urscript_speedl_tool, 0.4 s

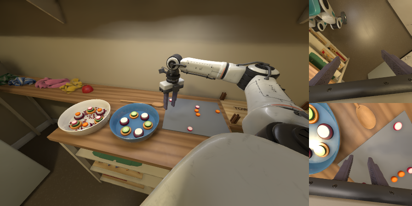R 91 400 488, 0 100 0, 86 0 51, 45. L -487 107 -221, 0 100 0, -73 0 -68, 128. Base. Head -43 38. Camera 1342, 0 61 79, 100 0 0

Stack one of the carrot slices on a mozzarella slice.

speedl(in_tool([-0.112, 0.196, 0.001, -0.01, 0.00, 0.02]), a=5) # right
rq_move(173) # right
speedl(in_tool([0.000, 0.000, 0.000, 0.00, 0.00, 0.00]), a=5) # left
rq_move(0) # left
set_base([0.000, 0.000, 0.000])
set_head([0.00, 0.00])
